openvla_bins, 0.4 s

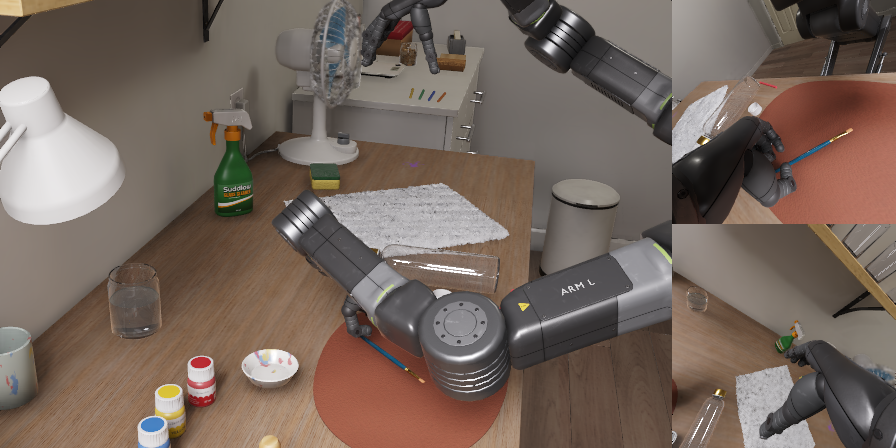R 107 -267 1270, -4 91 40, -92 -19 34, 96, tips 15 -12 123, 21 106 124, 4 106 125, -13 107 122, -28 104 102. L 59 166 1156, 4 95 30, -81 20 -55, 8, tips 17 -31 106, 18 -64 107, 6 -44 74, -10 -40 66, -21 -39 60. Camera 642, 4 -91 -40

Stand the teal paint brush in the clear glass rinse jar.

128 128 128 128 128 128 255 128 128 128 128 128 128 128 128 128 128 128 128 128 128 128 128 145 135 128 128 128 21 128 128 128 128 128 128 128 128 128 128 128 128 128 128 128
